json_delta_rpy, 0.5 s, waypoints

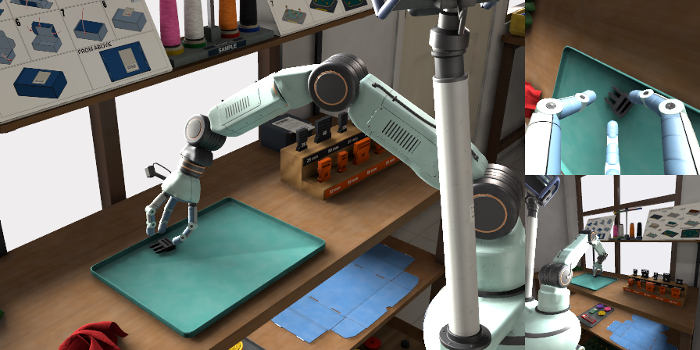R 580 322 46, 7 51 -86, -11 -85 -52, 55, tips 0 -35 146, 30 18 147, -31 18 146. Base. Camera -492 1137 879, 61 -65 -46, -73 -68 -1

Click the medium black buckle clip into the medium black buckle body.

{"arm": {"position": {"x": 0.0, "y": 1.1, "z": -20.7}, "rotation": {"roll": 0.0, "pitch": 0.5, "yaw": -1.0}, "thumb": {"thumb_x": 0.0, "thumb_y": -0.4, "thumb_z": 0.1}, "index": {"index_x": 0.6, "index_y": 0.3, "index_z": 0.0}, "middle": {"middle_x": -0.1, "middle_y": 0.0, "middle_z": -0.1}}, "base": {"forward": -0.1, "left": 0.2, "turn_left": 0.0}}
